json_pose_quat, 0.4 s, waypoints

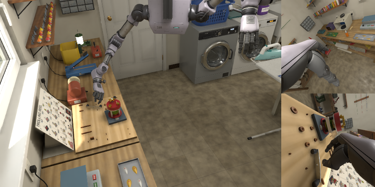R 456 -489 79, 53 -27 -80, 61 78 15, 14, tips 16 26 124, 22 66 125, 5 43 74, -11 40 66, -27 38 60. L 592 425 635, 0 0 -100, -100 0 0, 96, tips 15 12 123, 26 -105 124, 5 -106 125, -16 -106 122, -40 -102 103. Base. Camera 1687 240 1127, -77 -24 -59, -24 97 -7
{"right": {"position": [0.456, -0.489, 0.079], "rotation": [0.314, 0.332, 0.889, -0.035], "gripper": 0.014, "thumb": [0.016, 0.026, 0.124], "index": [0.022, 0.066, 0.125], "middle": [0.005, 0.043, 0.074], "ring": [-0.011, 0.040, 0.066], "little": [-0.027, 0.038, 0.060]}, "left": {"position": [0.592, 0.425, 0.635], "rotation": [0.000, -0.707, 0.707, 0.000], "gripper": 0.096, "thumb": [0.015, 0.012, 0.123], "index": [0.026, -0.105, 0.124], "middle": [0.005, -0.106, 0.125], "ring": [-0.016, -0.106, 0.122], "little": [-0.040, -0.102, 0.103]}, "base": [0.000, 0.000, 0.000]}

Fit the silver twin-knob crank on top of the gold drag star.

{"right": {"position": [0.451, -0.478, 0.074], "rotation": [0.375, 0.133, 0.917, 0.032], "gripper": 0.019, "thumb": [0.015, 0.023, 0.125], "index": [0.022, 0.070, 0.125], "middle": [0.005, 0.043, 0.075], "little": [-0.027, 0.038, 0.059]}}
